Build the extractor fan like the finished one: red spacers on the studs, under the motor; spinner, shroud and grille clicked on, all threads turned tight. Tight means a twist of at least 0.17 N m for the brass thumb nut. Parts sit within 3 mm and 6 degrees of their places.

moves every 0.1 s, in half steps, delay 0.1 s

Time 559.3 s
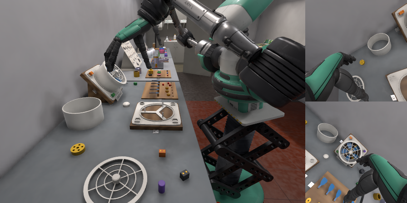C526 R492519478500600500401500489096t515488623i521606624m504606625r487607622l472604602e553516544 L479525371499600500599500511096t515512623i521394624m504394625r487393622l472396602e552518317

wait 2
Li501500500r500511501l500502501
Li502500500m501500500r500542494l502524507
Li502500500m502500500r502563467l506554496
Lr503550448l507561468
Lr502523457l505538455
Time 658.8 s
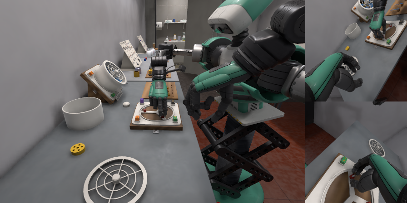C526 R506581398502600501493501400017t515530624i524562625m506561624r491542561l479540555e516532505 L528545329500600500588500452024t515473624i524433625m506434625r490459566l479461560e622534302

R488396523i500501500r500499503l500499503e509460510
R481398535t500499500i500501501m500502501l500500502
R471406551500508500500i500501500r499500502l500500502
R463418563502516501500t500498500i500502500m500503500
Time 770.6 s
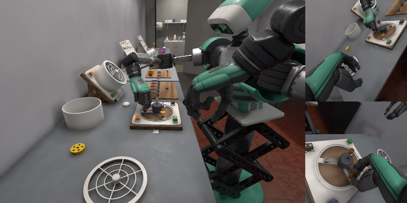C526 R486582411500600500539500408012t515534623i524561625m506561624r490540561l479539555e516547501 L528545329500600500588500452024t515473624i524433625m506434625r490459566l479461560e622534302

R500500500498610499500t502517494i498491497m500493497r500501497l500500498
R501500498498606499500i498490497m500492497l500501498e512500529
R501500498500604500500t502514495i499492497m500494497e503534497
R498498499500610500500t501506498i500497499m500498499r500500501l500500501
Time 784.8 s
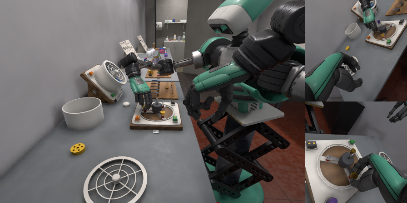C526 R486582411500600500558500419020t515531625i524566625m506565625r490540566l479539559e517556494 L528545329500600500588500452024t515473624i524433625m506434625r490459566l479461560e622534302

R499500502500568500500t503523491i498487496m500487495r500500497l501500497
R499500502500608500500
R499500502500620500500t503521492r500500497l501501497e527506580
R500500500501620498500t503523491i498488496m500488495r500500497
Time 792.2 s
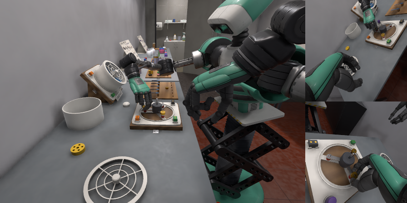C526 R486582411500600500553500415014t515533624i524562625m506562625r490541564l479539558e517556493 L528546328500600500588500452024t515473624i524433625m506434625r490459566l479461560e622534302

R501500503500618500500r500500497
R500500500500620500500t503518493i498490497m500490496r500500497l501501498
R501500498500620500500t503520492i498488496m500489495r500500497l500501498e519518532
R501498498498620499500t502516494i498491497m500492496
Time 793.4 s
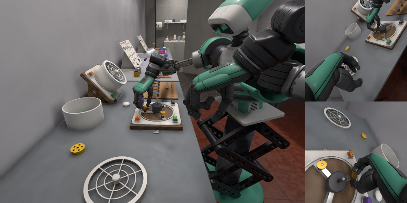C526 R486582411500600501435501424019t515530623i524565625m506564624r490540561l479539555e522560506 L528545329500600500588500452024t515473624i524433625m506434625r490459566l479461560e622534302

R498498499497378501500t500500501m500501500r500500501l501500501
R499498497497376501500t500498502i500501501m501500501r500500505l500500504
R501498498497374501500t500497501i500501500m501501501l500500504
R503498499498380499500t500505499i499497500m500497500r500500502l500500502
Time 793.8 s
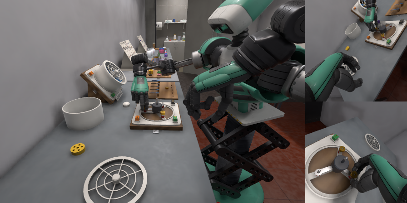C526 R486582411500600501517501401021t515530624i524566625m506565625r490540564l479539558e520559504 L528545329500600500588500452024t515473624i524433625m506434625r490459566l479461560e622534302

R503496499498420499500t500502500i500498500m500498500r500500501l500500501
R502498501498470499500t500502500i500496500m500497500
R499500502500538500500t500505499i500498499m500497499
R499502502503592499500t501515495i499494498m500494497r500500497l501500498
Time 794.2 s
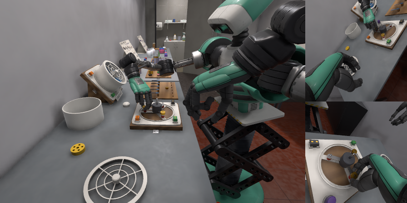C526 R486582411500600500557499418017t515531624i524563625m506563626r490540566l478539560e517557492 L528545329500600500588500452024t515473624i524433625m506434625r490459566l479461560e622534302

R499500502501618498500t501515495i499494498m500493497
R500500500500620500500t502517494i498492498m499492497l501501497e524502573
R501500498500618500500t502519493i498490497m499490496r500500497l501500497
R501498498500618500500t502518493l500500498
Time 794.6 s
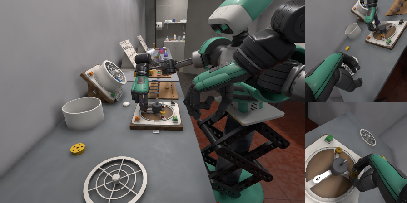C526 R486582411500600501480501402013t515534623i524563625m506562625r490540563l479540557e521559506 L528545329500600500588500452024t515473624i524433625m506434625r490459566l479461560e622534302

R499498497498620499500t501508498i499496499m500497499r500500499l500499500
R499498497498622499500t500500499i500501500m501501500r500500502l500500502
R496496498500592500500t500499500i500502500m501502500r500500502
Rt500499500i500503500m501503500
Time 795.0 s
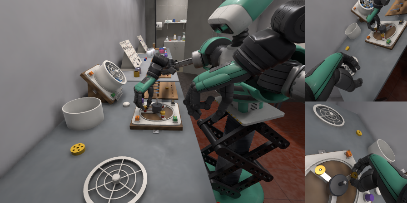C526 R487582411500600499414500449016t515532624i524563625m506562625r491540562l479539557e521559506 L528545329500600500588500452024t515473624i524433625m506434625r490459566l479461560e622534302

R497500501502476501500m500502500
R499502502502418501500t501502499i501500500
R499502502500386500500i500499500
R497500501500378500500t500502499i500499500
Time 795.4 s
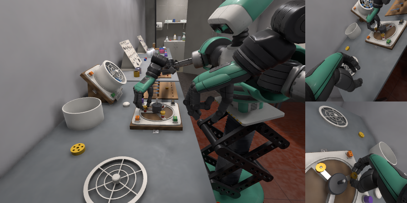C526 R486582411500600500430500428019t516531624i524565625m506564625r491540563l479539557e521559506 L528545329500600500588500452024t515473624i524433625m506434625r490459566l479461560e622534302

R497500501498380499500
R498500499498380499500
R500500500498378499500t499497501i500501500m500499500r499500503l500500502
R500498500498376499500t500506499i499496499m500496499r499500502l500500501
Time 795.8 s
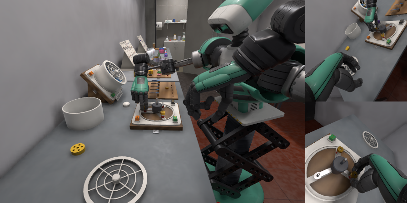C526 R486583411500600501509501400018t516532623i524565625m506564625r491540563l479539557e521558505 L528545329500600500588500452024t515473624i524433625m506434625r490459566l479461560e622534302

R501496498498402499500t501517495i498491498m499491497r500501499l500501499
R503498499498450499500t503525490i498487496m499488495r500500497l501500497
R502498501499512502500r500500497l501500497
R502498501500572500500t502520493m500491497r500500497l501500498e515510563
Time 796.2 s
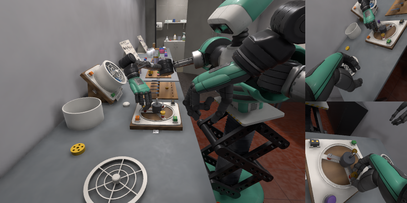C526 R486582411501600500559500419012t516535623i523563625m505561624r490540563l479540557e516556492 L528546329500600500588500452024t515473624i524433625m506434625r490459566l479461560e622534302

R502500501500610500500t502521492i498488496m500490496r500500497l500500498
R500500500500620500500t501515495i499492498m500494498l500500498
R500500500500620500500t501518493i499490497m500492496r500501497l500500498
R501500498499620497500t501520492i498489497m500491496r500501497l500501498
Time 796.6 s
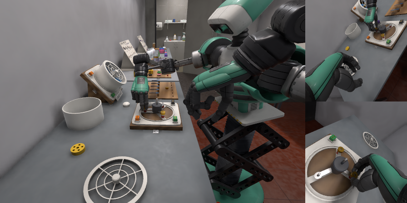C526 R486582411500600501488501401012t516535623i524563625m505561624r490540560l479540554e521558506 L528545329500600500588500452024t515473624i524433625m506434625r490459566l479461560e622534302

R499500497499620497500l500501498
R499498497500622500500r500501498
R497496497500606500500t501519493m500492497l500501499
R496496498500562500500
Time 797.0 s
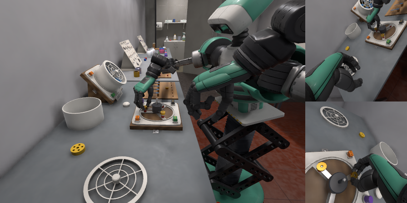C526 R487582411500600500418500443012t515534623i523562625m505560624r490541557l478541552e521557507 L528545329500600500588500452024t515473624i524433625m506434625r490459566l479461560e622534302

R496498498502522501500t501518494i499492497m500494497r499502499l500501499
R496498500502504501500t502516494i499493497m500495497
Rt502514495i499495498m501496498
Rt501509497i499497499m500497499
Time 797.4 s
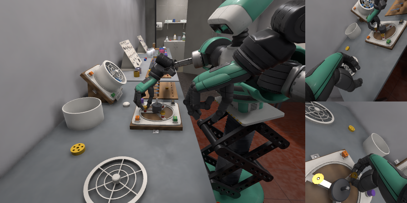C526 R487582411499600499409499459013t515533624i524562625m506560624r490543556l478542551e519558503 L528545329500600500588500452024t515473624i524433625m506434625r490459566l479461560e622534302

Rt500502500i500499500m500499500r500499500
Rt500499500i500501500m499500500
Ri500501500m500502500
Rt500499499i500502500m500503500
R500500500i500503500m500503500
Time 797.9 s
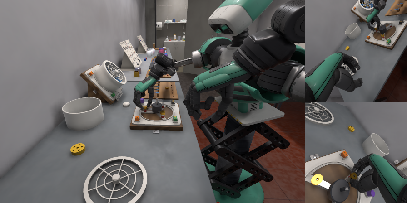C526 R486582411499600500409499459018t515530624i524563625m505561624r490542556l478542551e519558503 L528545329500600500588500452024t515473624i524433625m506434625r490459566l479461560e622534302

Ri500501500
Rt499500500
R500500500500482500500
R500502500500436500500
R499502502500396500500
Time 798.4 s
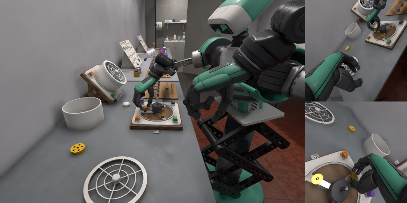C526 R486582411500600500411500455020t514529624i524564625m505564624r490542556l478542551e520558503 L528545329500600500588500452024t515473624i524433625m506434625r490459566l479461560e622534302

R498502504500380500500
R497500503497380501500r500500501l500500501
R497500501497382501500t501499500i500501500m500501500r500499504l501498504
R500498500498380499500t501502501i500501501m501499501r500498510l501497509
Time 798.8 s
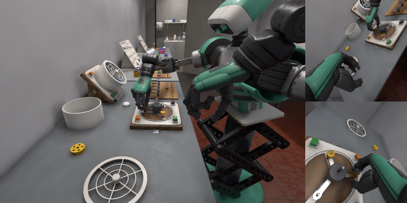C526 R486582411500600501469501405021t514529624i524565625m505564624r490542556l478542551e522557509 L528545329500600500588500452024t515473624i524433625m506434625r490459566l479461560e622534302

R501498498498378499500t501503501m501497501
R501498498498386499500t501504500i500501500
R503498499497428501500t501504499i500497499m500499499l500500501
R502500501500484500500t501511496i499493498m500496497r500501498l500501498
